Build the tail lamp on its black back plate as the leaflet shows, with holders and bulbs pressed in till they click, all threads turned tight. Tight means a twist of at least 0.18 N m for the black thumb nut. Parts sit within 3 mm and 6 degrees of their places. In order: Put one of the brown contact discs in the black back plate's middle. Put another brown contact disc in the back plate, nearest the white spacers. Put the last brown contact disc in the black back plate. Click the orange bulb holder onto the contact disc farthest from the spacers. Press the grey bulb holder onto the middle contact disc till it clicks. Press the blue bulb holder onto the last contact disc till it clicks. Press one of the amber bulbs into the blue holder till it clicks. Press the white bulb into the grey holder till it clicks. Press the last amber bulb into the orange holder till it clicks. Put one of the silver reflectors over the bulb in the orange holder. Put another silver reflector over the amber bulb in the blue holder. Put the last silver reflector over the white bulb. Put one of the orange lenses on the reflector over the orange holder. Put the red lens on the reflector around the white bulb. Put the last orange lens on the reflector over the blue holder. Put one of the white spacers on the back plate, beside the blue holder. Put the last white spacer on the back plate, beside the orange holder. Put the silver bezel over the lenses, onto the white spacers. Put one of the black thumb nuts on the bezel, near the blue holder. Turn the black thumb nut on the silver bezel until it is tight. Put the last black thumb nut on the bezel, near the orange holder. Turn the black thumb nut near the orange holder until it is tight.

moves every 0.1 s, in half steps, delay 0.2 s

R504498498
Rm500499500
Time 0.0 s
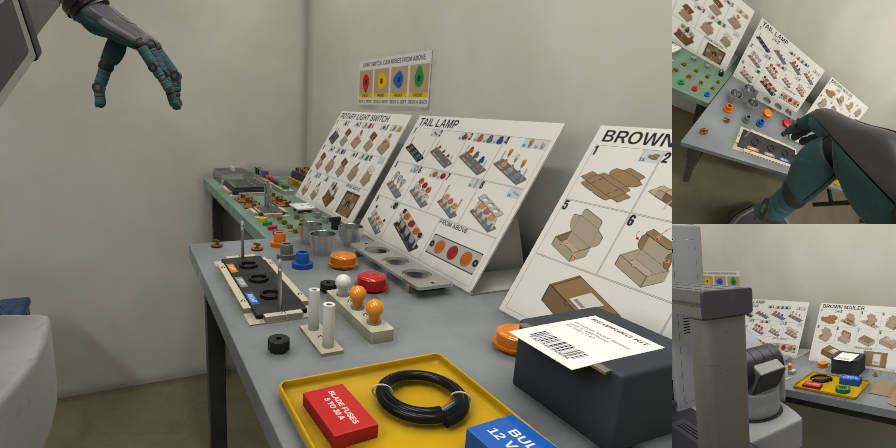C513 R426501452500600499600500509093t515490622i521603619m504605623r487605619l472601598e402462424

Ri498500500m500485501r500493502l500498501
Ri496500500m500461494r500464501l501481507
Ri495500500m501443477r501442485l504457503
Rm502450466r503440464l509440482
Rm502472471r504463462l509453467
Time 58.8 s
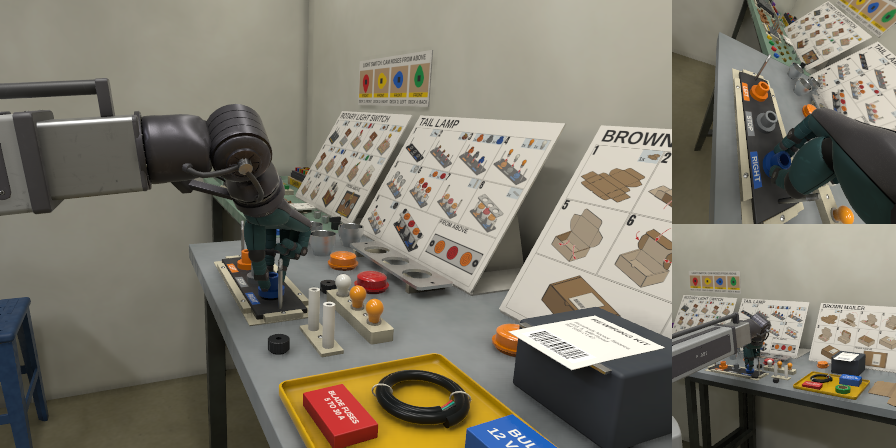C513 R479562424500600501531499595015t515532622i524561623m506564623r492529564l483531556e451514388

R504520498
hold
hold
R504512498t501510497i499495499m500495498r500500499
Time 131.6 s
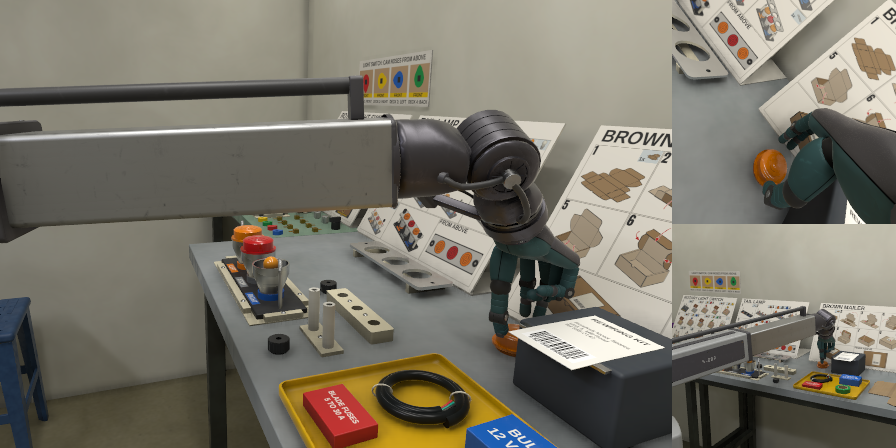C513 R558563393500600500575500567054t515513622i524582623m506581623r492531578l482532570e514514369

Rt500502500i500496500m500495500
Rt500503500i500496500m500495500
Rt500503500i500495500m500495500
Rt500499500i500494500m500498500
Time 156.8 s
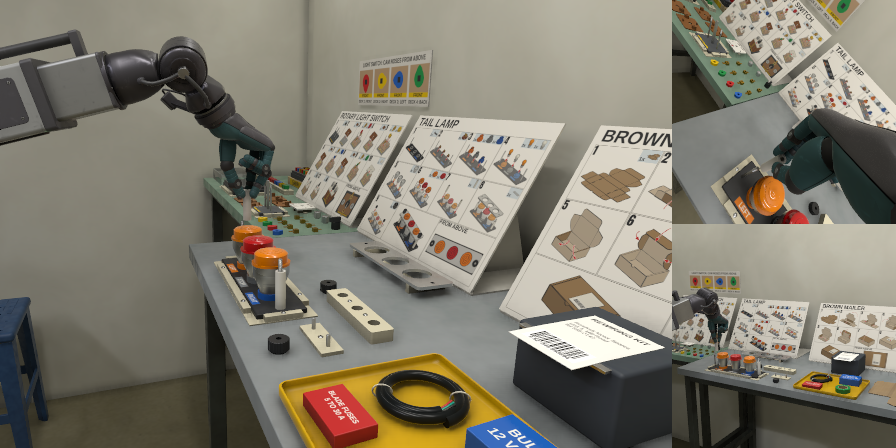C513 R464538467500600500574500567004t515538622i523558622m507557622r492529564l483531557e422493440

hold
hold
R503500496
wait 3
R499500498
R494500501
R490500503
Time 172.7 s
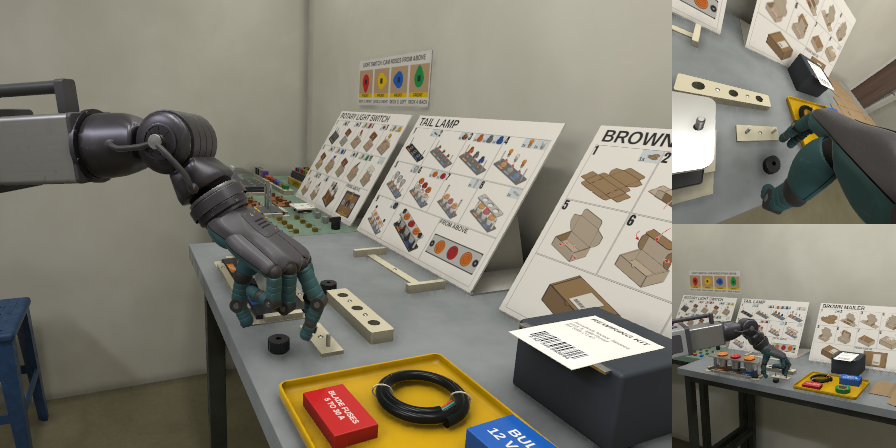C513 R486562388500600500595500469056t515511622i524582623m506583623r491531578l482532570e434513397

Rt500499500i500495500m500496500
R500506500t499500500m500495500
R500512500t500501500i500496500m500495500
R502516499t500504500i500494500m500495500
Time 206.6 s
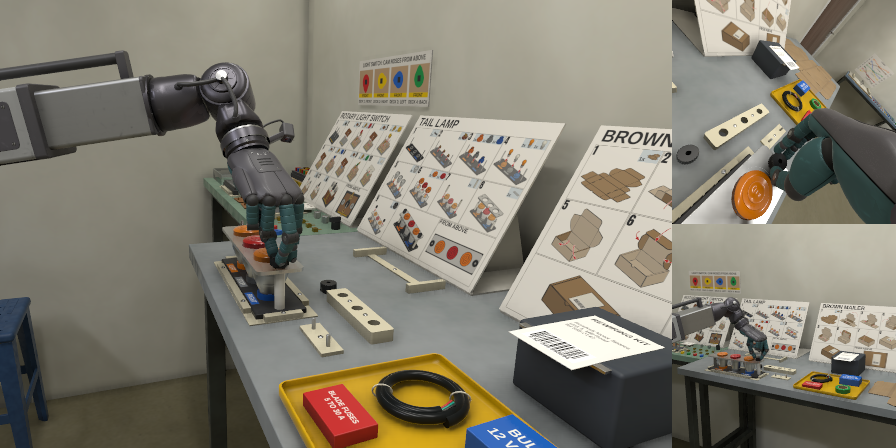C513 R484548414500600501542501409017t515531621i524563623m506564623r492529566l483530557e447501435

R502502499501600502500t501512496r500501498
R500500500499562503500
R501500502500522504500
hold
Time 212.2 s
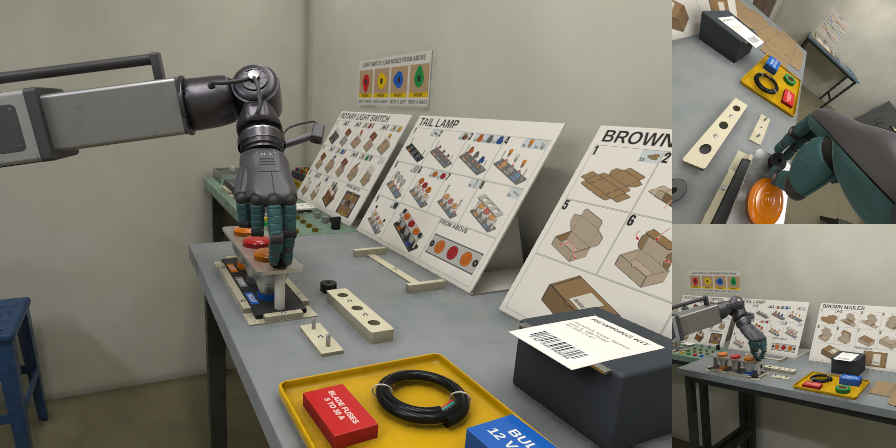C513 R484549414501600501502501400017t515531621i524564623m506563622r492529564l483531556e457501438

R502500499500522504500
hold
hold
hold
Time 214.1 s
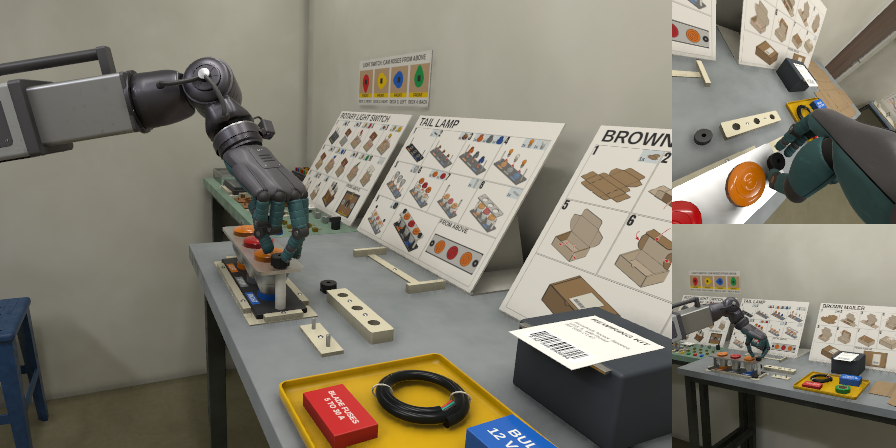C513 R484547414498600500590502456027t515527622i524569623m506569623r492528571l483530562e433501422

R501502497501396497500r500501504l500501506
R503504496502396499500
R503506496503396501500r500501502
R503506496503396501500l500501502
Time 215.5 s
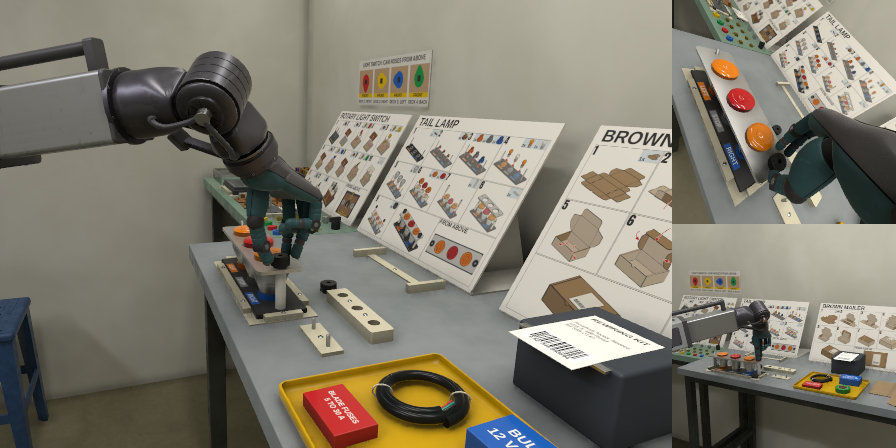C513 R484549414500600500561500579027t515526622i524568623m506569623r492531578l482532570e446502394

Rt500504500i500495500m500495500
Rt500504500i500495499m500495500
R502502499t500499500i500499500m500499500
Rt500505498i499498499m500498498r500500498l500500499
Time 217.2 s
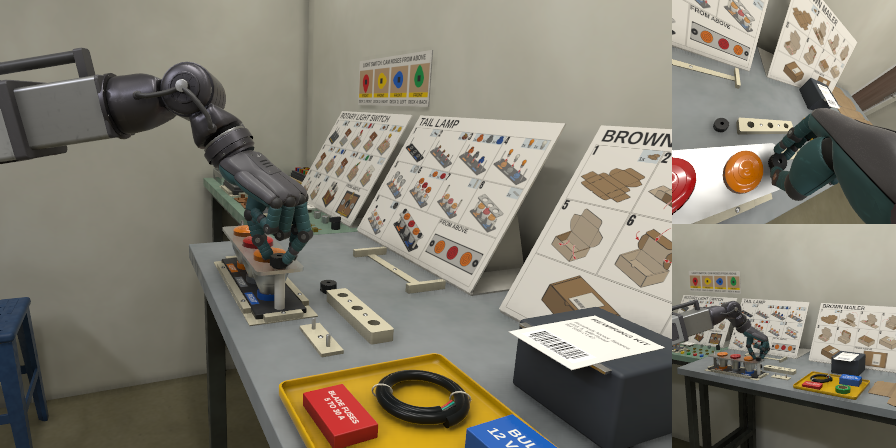C513 R484549414499600501586501450017t514531621i524563623m506564623r492528567l483530558e433502423

R502502499499608503500
R502502499499606503500t503511496i498493498r500501498
R502500499499606503500
R502502499500608504500
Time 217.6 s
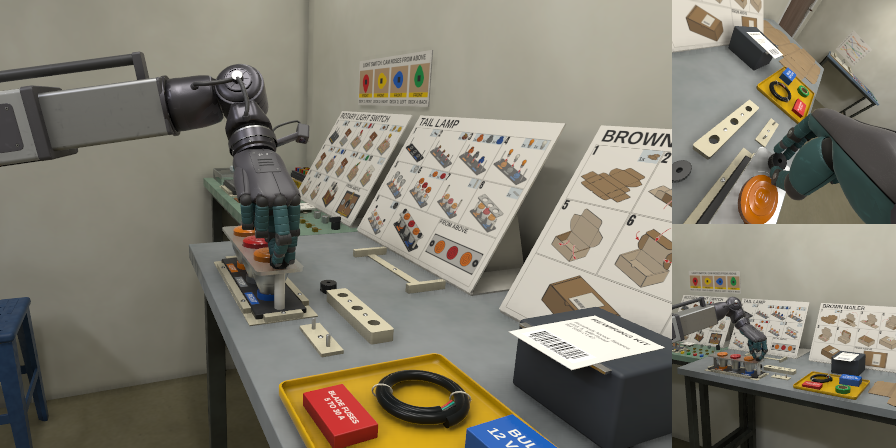C513 R484549414501600501523501403017t515531621i524563623m506564622r492528565l483531557e449501436

R502500499500584504500
R502500499499540503500
R500500500501510502500
hold
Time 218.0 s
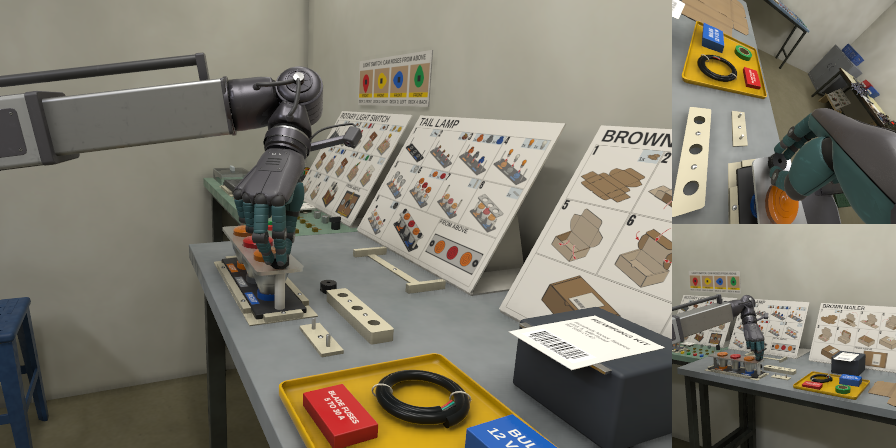C513 R484549414500600500466500406017t515531621i523563623m506564622r492529565l483531557e465501438

hold
hold
hold
R502498499500494500500t501508498i499495499m500496499
R500496500500482500500t500502500i500499500m500499500
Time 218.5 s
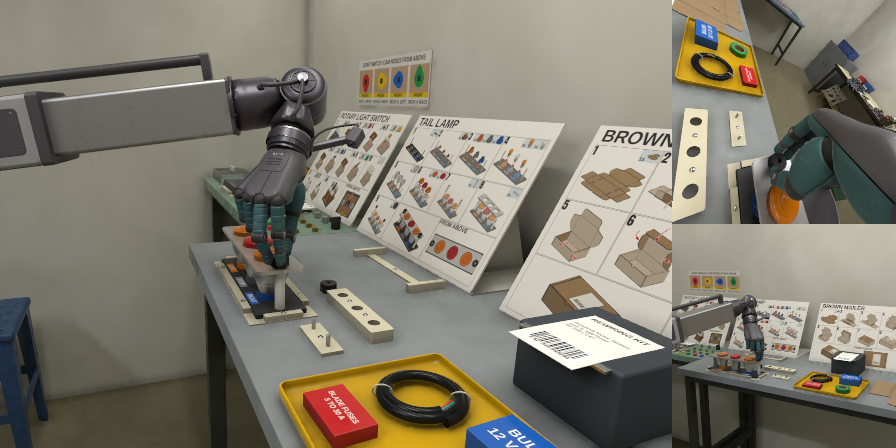C513 R484549414500600500465500406017t515531621i524563623m506564622r492529565l483531557e465501437

R500496500500448500500t500499500i500501500m500501500r500499500
R500496500500414500500r500499500
R500494500499400498500t500499500r500500499
R500494500499396498500t500499500i500500499m500501500r500501500
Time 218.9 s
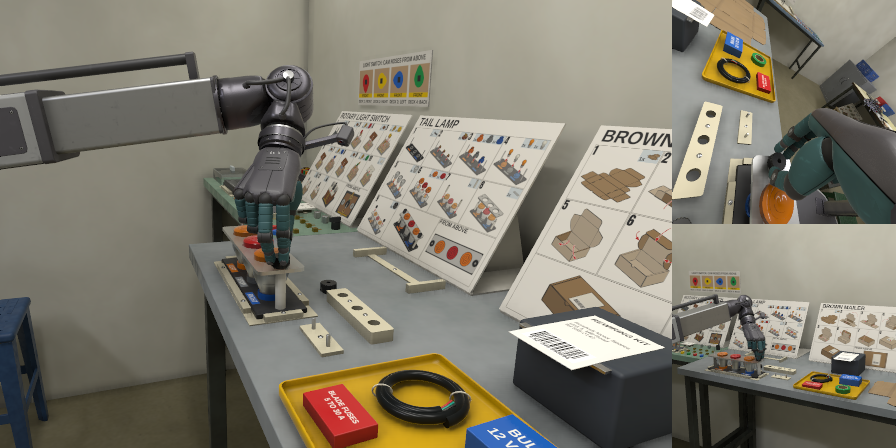C513 R484548414499600501503501400020t516530622i524565623m506565623r492528565l483531557e455501437

R499498498499394498500t500497500i500503500m500503500
R499500498499394498500i500503500
R499500498501396497500i500503500m500503500r499500503l499501504
R499500498501396497500t499498500i500502500r499501507l499501506
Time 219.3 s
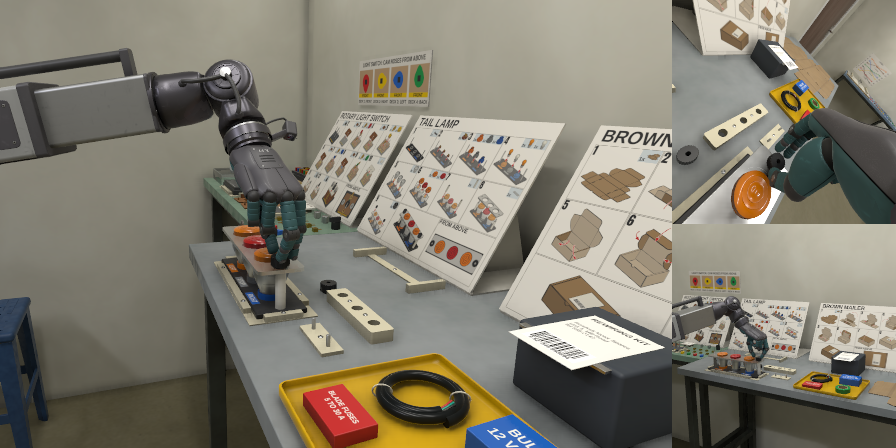C513 R484548414498600500573501432024t516528622i524567623m506567623r493529566l483531557e437501428

R501500497501396497500r499501505l500499507
R503502496502396499500l500500508
R503504496502396499500r500501503l500501505
R503506496502396499500r500501503l500502504
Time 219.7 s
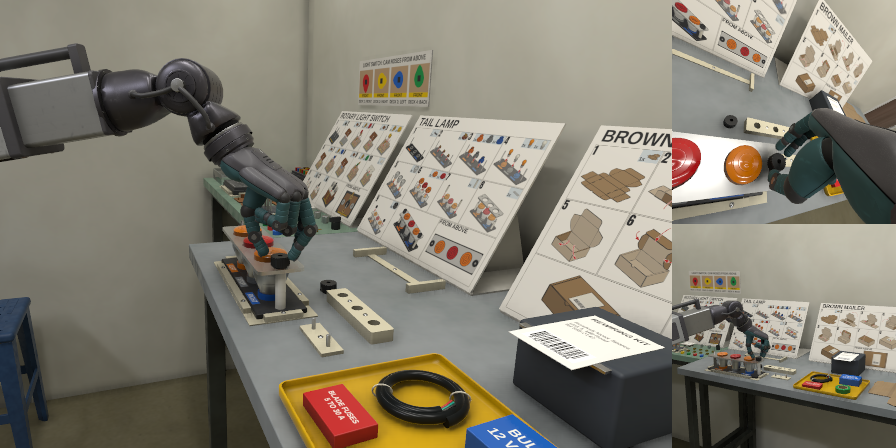C513 R484548414498600499600502504028t515526622i524569623m506569623r492530572l482531565e432501411

R503506496502394499500r500501503l500501502
R504504498504402500500r500501503l500501502
R504500498504440500500
R501500497503478501500
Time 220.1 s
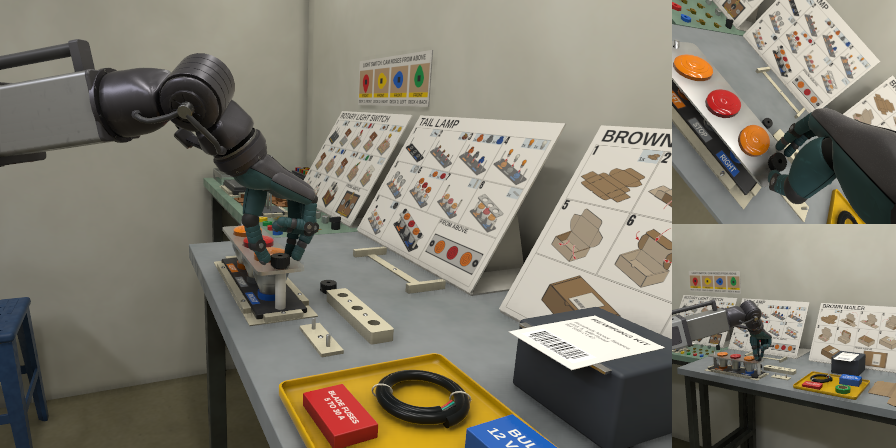C513 R484549414500600499569501573028t515526622i524569623m506569623r492531576l481532568e443502396

Rl501500502
hold
Rt500501500m500498500
Rt500504500i500497500m500495500
hold
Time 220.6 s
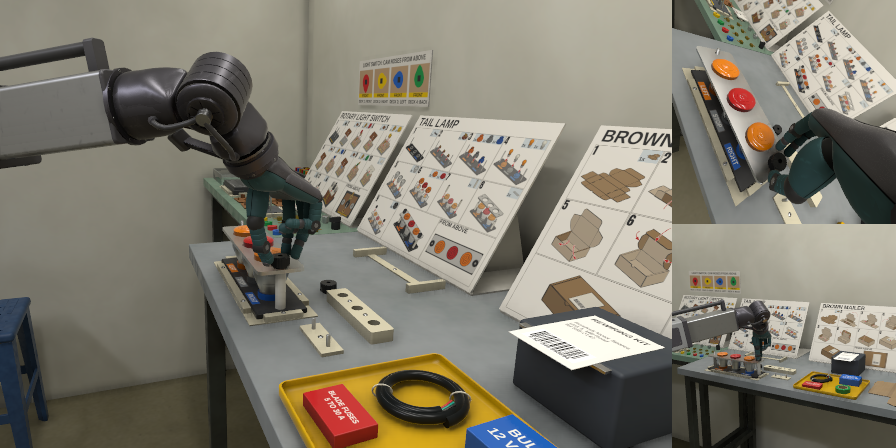C513 R484549414500600500561500579028t515526622i524569623m506569623r492532578l482532570e446502394

Rt500504500i500497500m500495500
Rt500504500i500497500m500495500
R502500499t500499500i500497500m500500499
Ri500497500m500500499
hold
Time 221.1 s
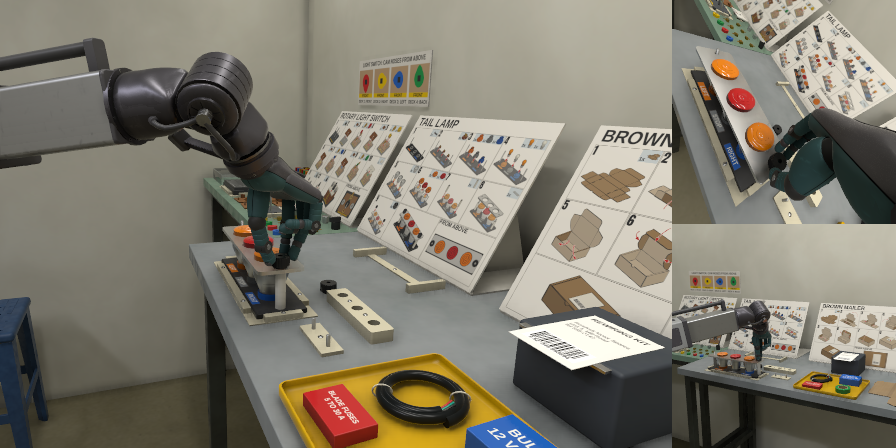C513 R484549414499600500561500579020t515529622i524565623m506564623r492532578l482532570e446502394

Rt501506499i500499500m500495499r500499499
Rt501511497i499497499m500493498r500499496l501499497
R502500499500508500500t501509498i499498499m500495499l501499496
R500500500500546500500t500509498i499497499m499495498r500499496l502499496
R500500500500584500500i499496499m499494498r500499496l502499496
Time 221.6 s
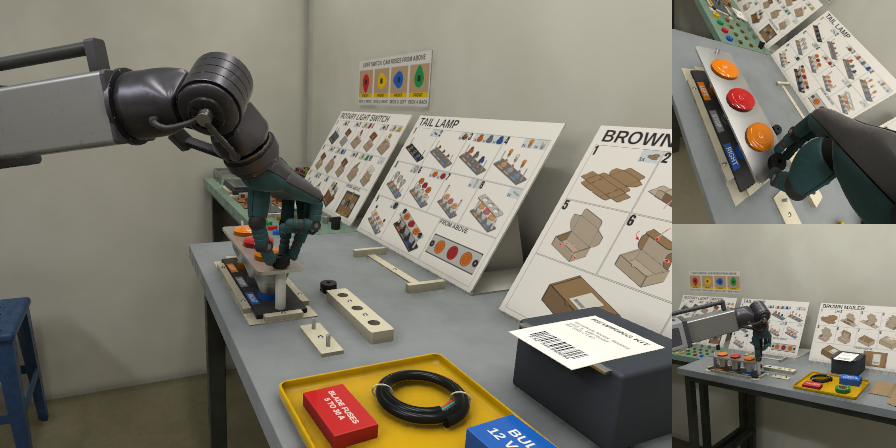C513 R484549414499600500563500577019t515530622i524564623m507564623r492531575l482531568e445502394

R500500500500602500500t501510497r500499496l501500496
R500500500500606500500t502511496i500495499m500492497r500499496l501499496
R500500500499606498500t502512496r500499496l501499496
R501500502499606498500t502512496m500491497r500499496l501500496
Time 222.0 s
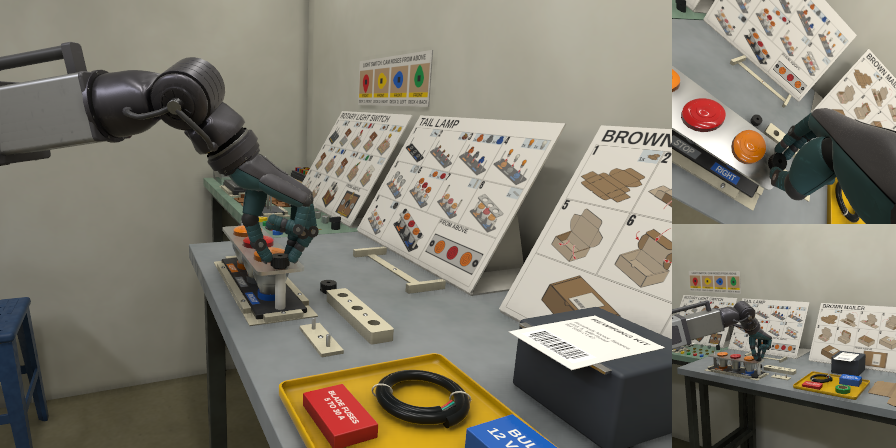C513 R484549414498600501598501517018t514531622i523564622m506564623r492530571l483531563e433502407

R501500502500606500500i499495499r500499496
R501500502498608501500r500499496
R501500502498608501500r500500496l500501498
R503502501498608501500
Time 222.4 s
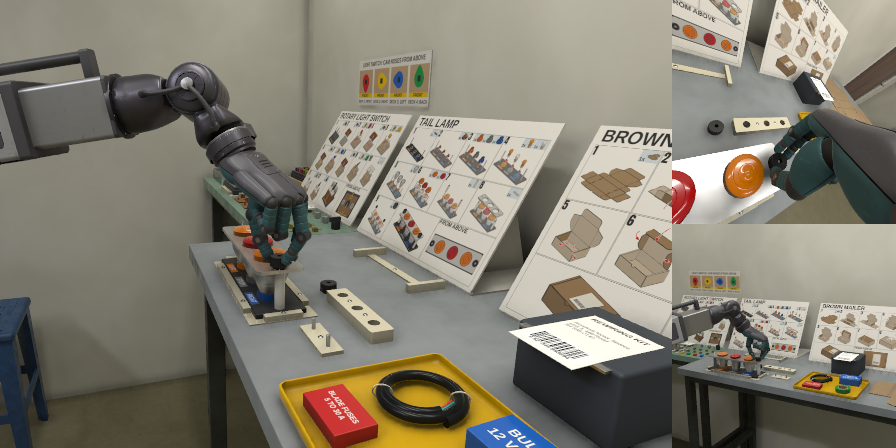C513 R484549414499600501580501441018t514531621i524563623m507564623r492529567l484530558e435502425

R503502501499606503500
R502500499499606503500r499500497
R502502499499606503500
R502502499499600503500
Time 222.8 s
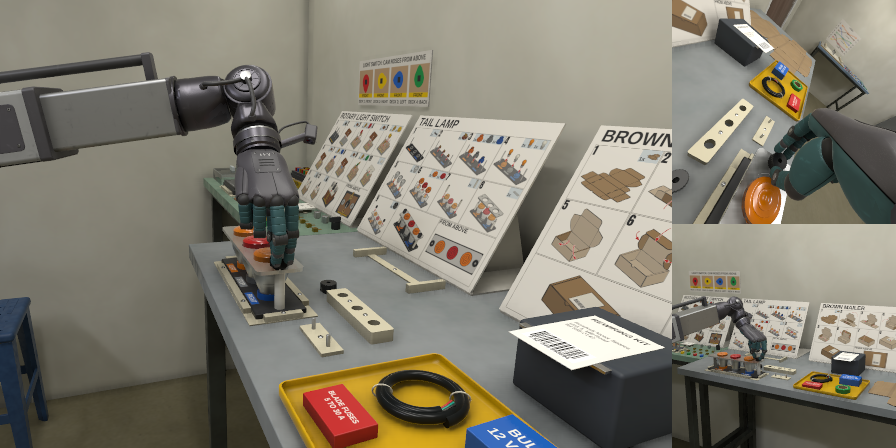C513 R484549414501600501513501401018t515531621i524563623m507564623r492529565l483531556e452502437

R502500499500564504500
hold
R502500499501504502500
hold
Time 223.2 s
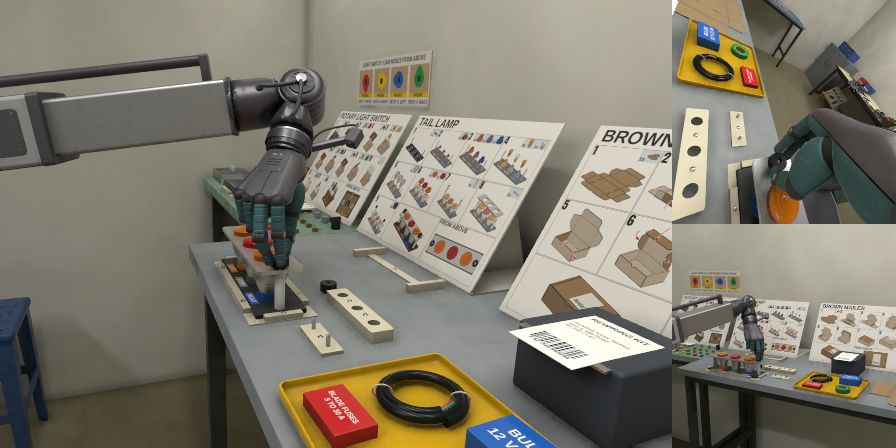C513 R484549414500600500465500406017t515531621i524563623m507564623r492529564l483531556e466501438

hold
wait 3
R500498500500494500500t502511497
R500498500502482499500t501505499i500498500m500496499r500500499
R500496500502448499500t499500500i500501500m500501500r500500501l501500500
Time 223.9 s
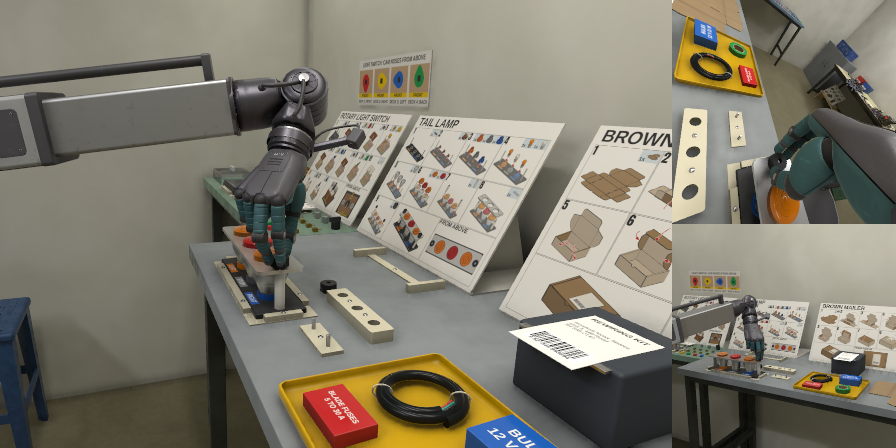C513 R484549414499600500467500406018t515531622i524563623m507564623r492529564l483531556e465501438

R500494500500414500500t499500500r499500500l499500500
R500494500499400498500t499499500m500501500r500500499l499500500
R500496500499396498500i500500499m500501500r500500499l501500500
R499498498499394498500t500497500i500502500m500502500l501500500
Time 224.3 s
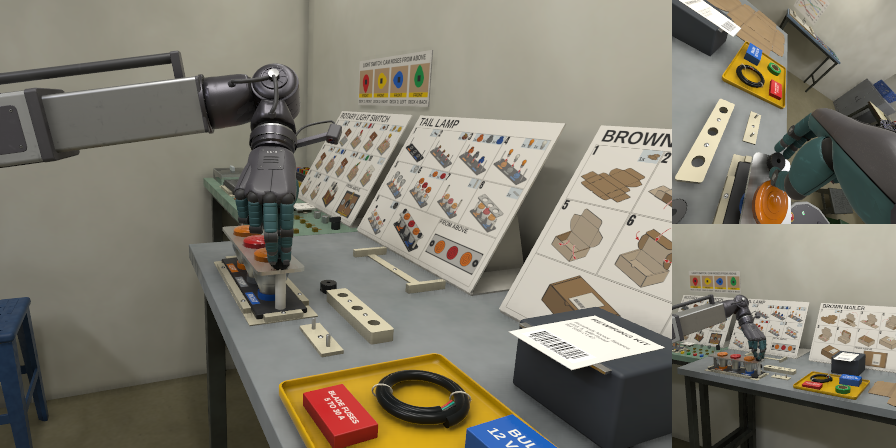C513 R484548414499600501521501402020t515530622i524565623m507565623r491529565l482531556e450501436

R499498498501394497500t500497499i500504500m500504499
R499500498501396497500t500497500m500504500r500500503l500500505
R499500498501396497500r500501507
R501502497501396497500m500501500r500501505l500500506
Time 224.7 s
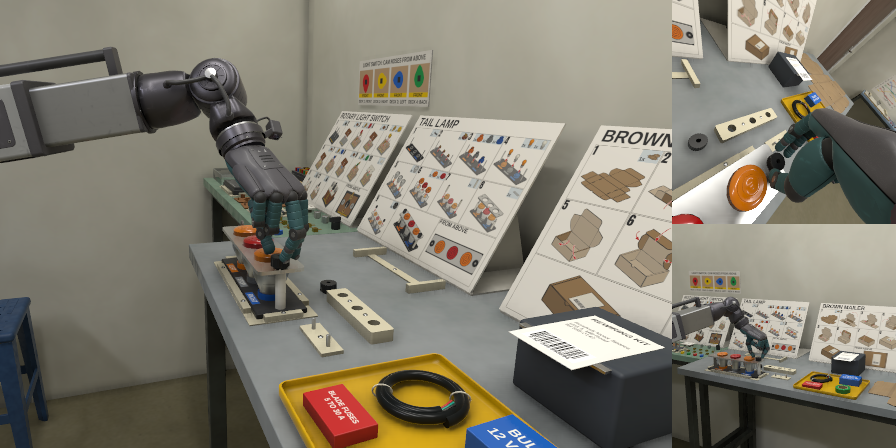C513 R484548414498600500585502447026t514527621i524568623m507569623r492528565l483531557e434501424

R503502496501396497500i500501500r499503506l500501509
R503504496501396497500r499502505l500500505
R501506497502396499500r500501503
R503506496502396499500r500500502l500501502
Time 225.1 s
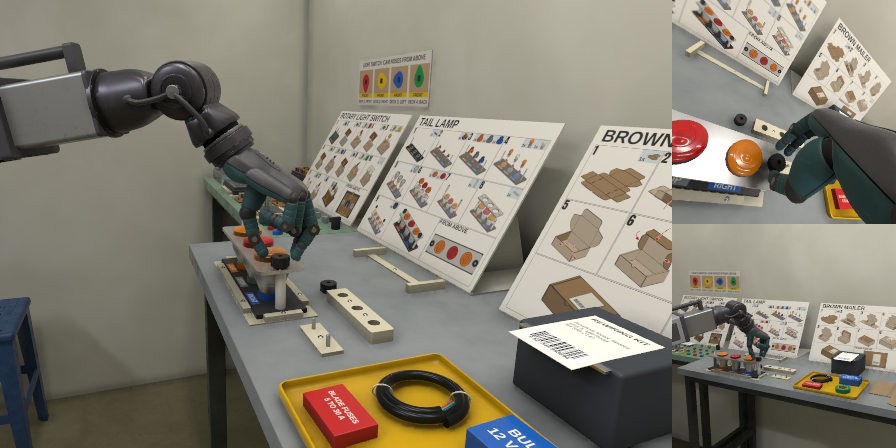C513 R484548414499600499597501524029t514526622i524569623m507570623r491531574l482531565e434501407

R504504498503402501500r500500502l500501502
R504500498503438501500r500500502l500501502
R503500496503478501500r500500502l500501502
R500500500503496501500l500500502
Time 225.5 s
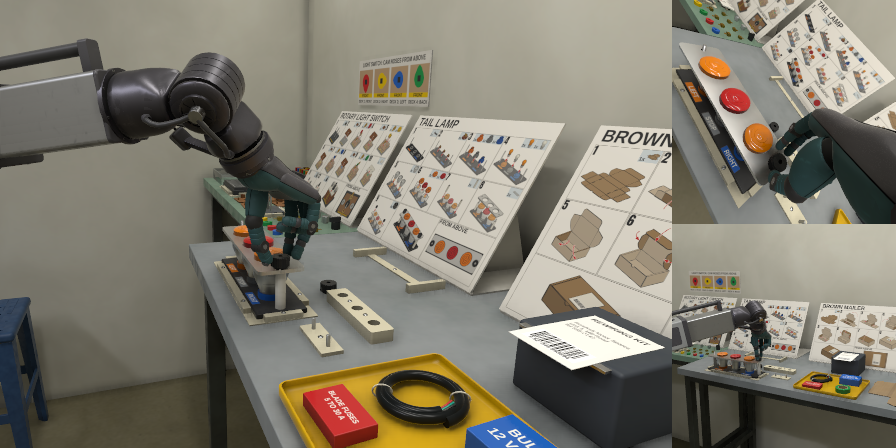C513 R484549414500600499563500578029t514526622i524569623m507570623r491531577l482532567e445502395

Rl500500503
R502502499t501502500i500501500m500498500
Rt501505500i500498500m500495500
Rm500495500
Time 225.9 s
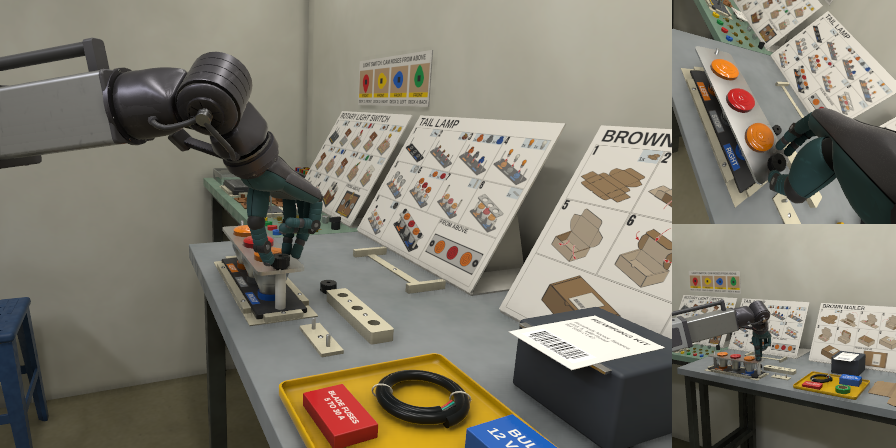C513 R484549414500600500561500579028t515526622i524570623m507570623r491531578l482532570e446502394

Rt500504500m500495500
Rt500499500i500498501m500495500
Rm500495500
Ri500496500m500500499
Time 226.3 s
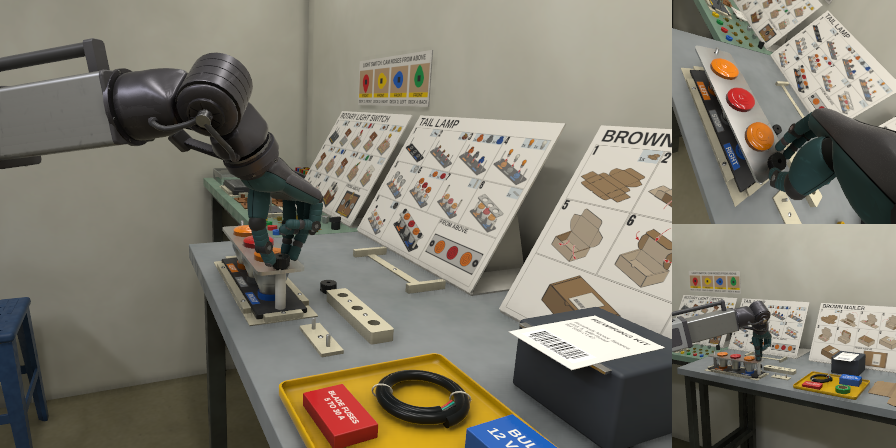C513 R484549414500600501561500579022t515529622i524567623m507564623r491531579l482532570e446502394

R500500500i500493499
Ri500493499
Rt500502500i500499500
Rt501507498i499498499m499497499r500500498l500500499
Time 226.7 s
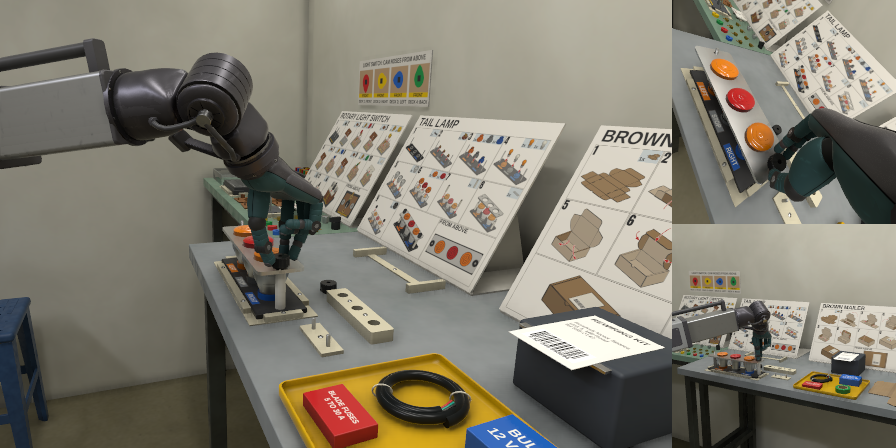C513 R484549414500600501561500579021t515527622i524562623m507564622r491531579l482532570e446502394

Rt501512497i499496499m499495499r500499496l501499496
R502500499500506500500t501507498i499497499m500497499
R502500499500542500500t501507498i499496499r500499496l501499496
R500500500500580500500t501508498i499495499m500497499r500499496l501500496
R498500501500598500500t501510497m500496499r500499496l501500496
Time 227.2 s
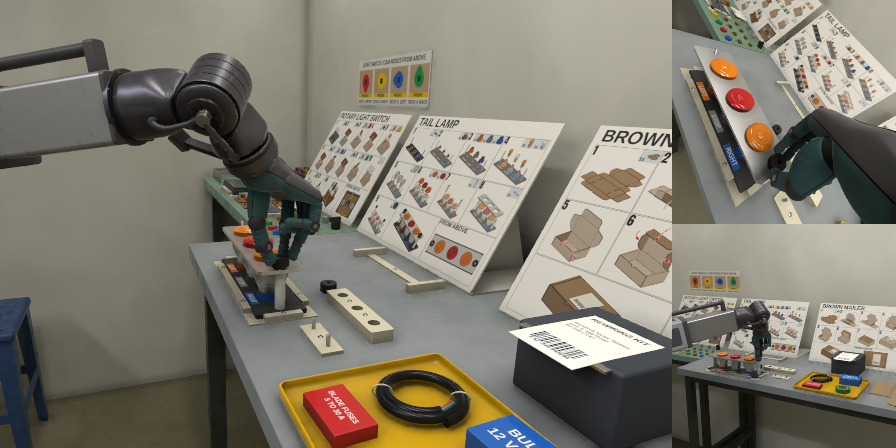C513 R484549414500600500566500575018t515529622i524563623m506563622r491530575l483531566e443502396

R498500501500602500500t502511497i499494499m500494499r500499496l501500496
R498500501500602500500t503512496i499493499m500493498r500499496l501500496
R500500500500600500500r500499496l501500496
R501500502500600500500i499492498r500499496l500500497
